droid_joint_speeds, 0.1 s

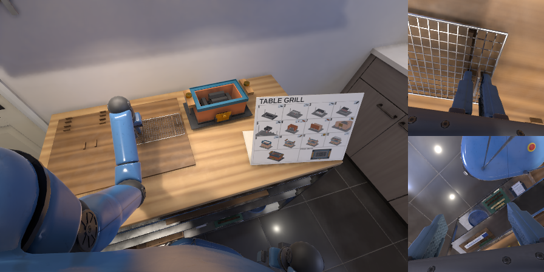R joints -1 -44 143 0 -99 1, 175 -214 839, 0 0 -100, 0 100 0, 94. L joints 28 21 94 0 -101 2, 546 461 900, 23 13 -97, -49 87 0, 15. Torso joints 673. Base. Camera 101 17 1589, 57 14 -81, 24 -97 0

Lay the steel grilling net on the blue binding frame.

[0.00, 0.00, 0.00, 0.00, 0.00, 0.00, 0.00, 0.00, 0.00, 0.00, 0.00, 0.00, 0.00, 1.00, 0.000, 0.000, 0.000, 0.00]
